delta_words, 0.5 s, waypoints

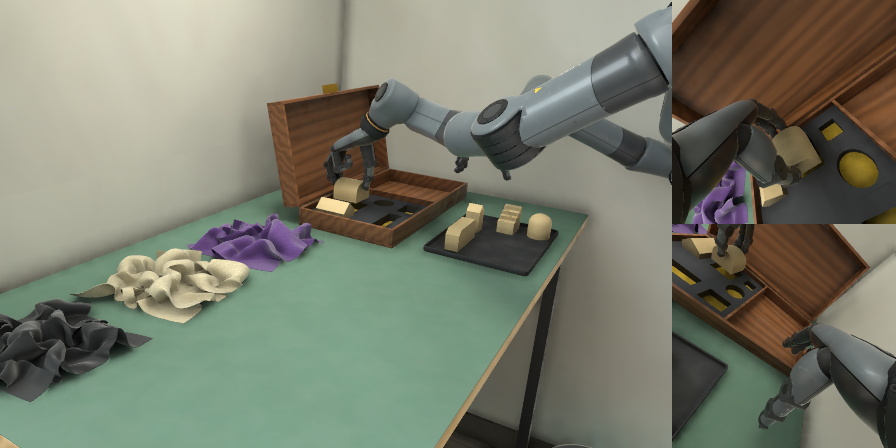R 370 347 1363, 0 100 0, -84 0 54, 96, tips 17 -13 122, 29 106 123, 6 107 125, -18 107 121. L 49 359 1271, 1 100 0, 85 -1 -53, 55, tips 17 -11 123, 27 -83 125, 6 -83 124, -14 -42 56. Base. Camera 1224, 1 34 94, 100 -4 0

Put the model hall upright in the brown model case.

R right 0 L left 2 down 8 tipaway 0 close 15t502483498i499509499m500508498r500500500
